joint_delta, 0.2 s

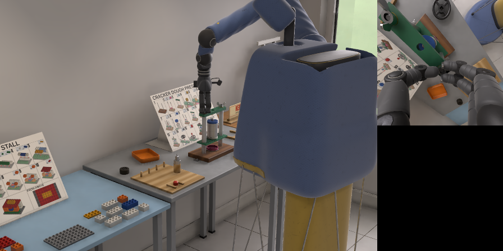R joints 123 30 -124 122 -63 16 34, 643 -129 972, -1 0 -100, -79 61 0, 5, tips 0 -14 157, 15 14 160, -15 14 160. Torso joints 651. Base. Camera -1339 1729 1815, 71 -63 -32, -66 -75 0

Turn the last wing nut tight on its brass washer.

R491508514500487498631495t500514492i500486493m500485492 B500500500
